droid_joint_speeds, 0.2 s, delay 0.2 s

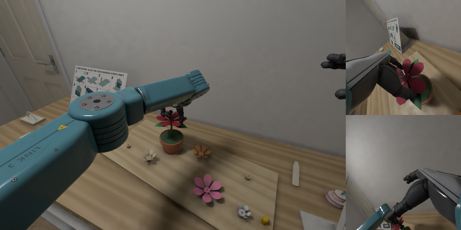R joints 39 43 7 126 75 -50 76, 502 -211 457, 26 97 -3, 94 -24 23, 96, tips 15 -12 123, 21 106 124, 4 106 125. L joints 100 -1 -94 39 55 -95 111, 685 142 184, 14 -2 -99, -34 -94 -3, 48, tips 15 -5 124, 15 -91 125, 6 -44 71. Torso joints 274. Base. Camera 168 20 549, 82 19 -54, 22 -97 0

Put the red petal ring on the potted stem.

[0.00, 0.00, 0.00, 0.00, 0.00, 0.00, 0.00, 0.00, 0.000, 0.000, 0.000, 0.000, 0.000, 0.000, 0.000, 0.000, 0.000, 0.00, 0.00, 0.00, 0.00, 0.00, 0.00, 0.00, 0.33, 0.000, 0.008, -0.003, 0.000, -0.007, -0.003, 0.000, 0.000, 0.000, 0.000, 0.000, 0.000, 0.00]
